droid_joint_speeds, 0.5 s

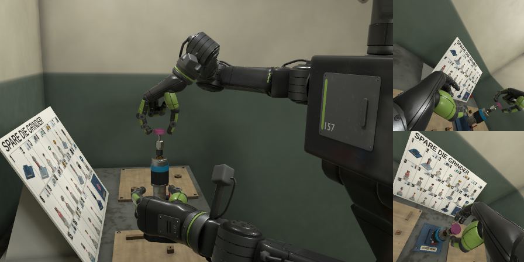R joints 89 62 -71 128 63 -103 82, 437 -266 229, 0 0 -100, 91 -41 0, 38, tips 15 20 124, 24 73 125, 6 73 126, -10 40 66, -22 39 60. L joints 37 34 -52 97 123 -19 17, 499 -25 162, -18 -98 0, -98 18 0, 25, tips 15 -19 124, 15 -74 125, 7 -43 74, -10 -40 66, -21 -39 59. Torso joints 443. Base. Camera 651 617 415, -33 -92 -20, -94 33 2

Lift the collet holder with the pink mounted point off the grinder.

[0.00, 0.00, 0.00, -0.01, 0.00, 0.00, 0.00, 0.70, 0.000, 0.008, 0.000, -0.002, -0.011, 0.000, 0.000, -0.012, 0.000, 0.000, 0.000, 0.000, 0.000, 0.000, 0.000, 0.00, 0.00, 0.00, -0.01, 0.00, 0.00, 0.00, 0.75, 0.000, 0.000, 0.000, 0.000, 0.000, 0.000, 0.000, 0.000, 0.000, 0.000, 0.000, 0.000, 0.000, 0.000, 0.000, 0.000, 0.000, 0.000, 0.000]
